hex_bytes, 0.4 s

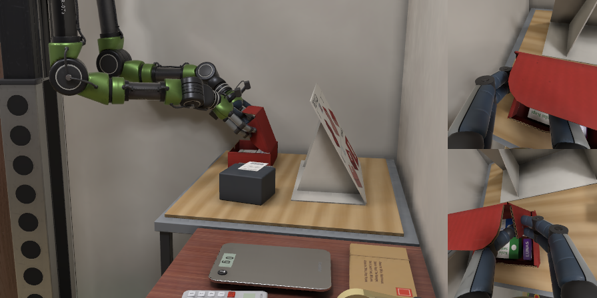R 82 333 1643, 75 66 5, -14 24 -96, 0, tips 0 -8 145, 12 5 145, -12 7 146. L 119 333 1796, 77 63 13, 3 17 -99, 0, tips 0 5 144, 12 -9 147, -12 -7 146. Base. Camera 468, 0 23 97, 100 0 0

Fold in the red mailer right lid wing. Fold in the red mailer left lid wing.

76F8167F7847926801FFF80080080080080F8118008008007687F07F27E2ABB6F7FFF80080D80980080E7F68007F280B800800800
